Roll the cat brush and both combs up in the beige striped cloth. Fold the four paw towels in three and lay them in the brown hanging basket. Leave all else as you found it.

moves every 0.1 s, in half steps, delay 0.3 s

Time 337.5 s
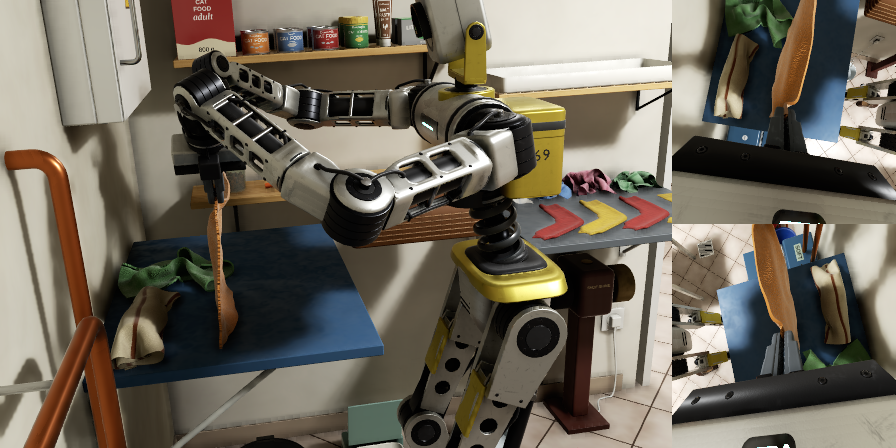C518 R440578576507587451401500486004e479560653 L447578528493587550599500514003e504566469

R542538506497498499500 L541538504
R542538506 L541538504
R540538506 L542538506502502499500
R540538506500498500500e522516530 L542538506
R542538506e521512528 L541538504
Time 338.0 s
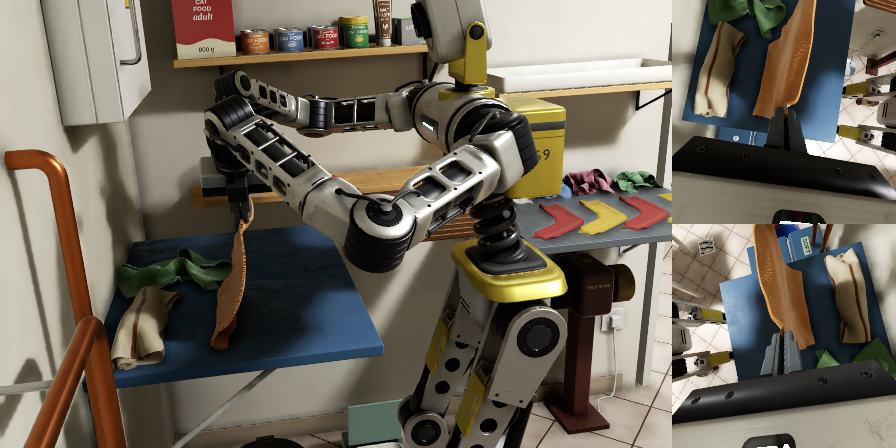C518 R450588578507586450401500486004e484567661 L457588529493586550599500513003e511574463

R542538506498498501500 L541538504503500501500
R542538506 L541538504
R542538506497498499500 L542538506500502500500
R540538506 L542540506500502500500
R540538506500498500500 L542540506
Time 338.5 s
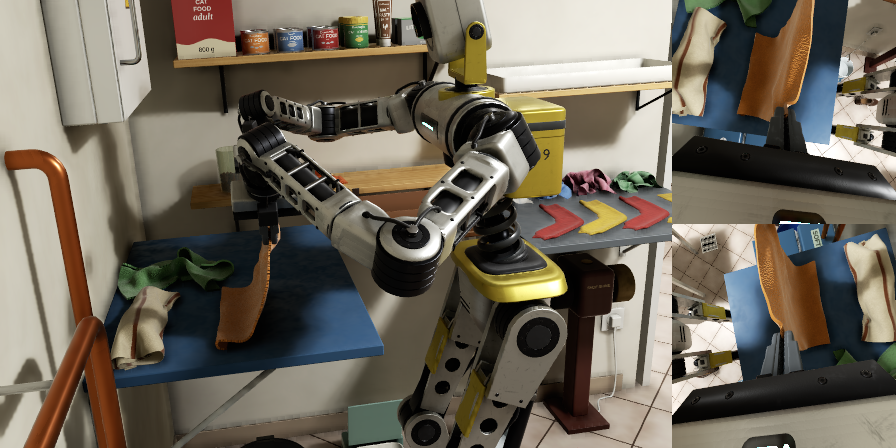C518 R460598579507586449401499485004e489571667 L467598530493585552599501512003e519579458

R541538504500498500500 L541538504502502499500
R541540504498498501500 L541538504
R540540506 L539538505501502502500
R541538508498498501500 L542538506501502502500
R542536506 L542538506
